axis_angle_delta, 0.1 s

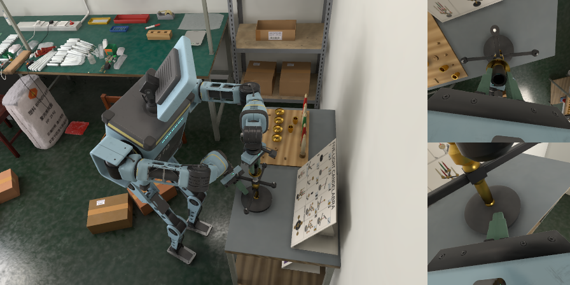R 461 48 32, 81 -24 -54, -29 -96 -1, 0. L 519 50 249, 0 0 -100, -21 -98 0, 28. Base. Camera 950 -772 1445, -41 54 -73, 86 49 -12

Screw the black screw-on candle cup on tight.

right position: 0.2 -0.3 -1.6; rotation: 0.03 1.00 0.04 2.3
left position: 0.3 0.0 -0.2; rotation: 0.00 0.00 -1.00 26.0; gripper: 1.5
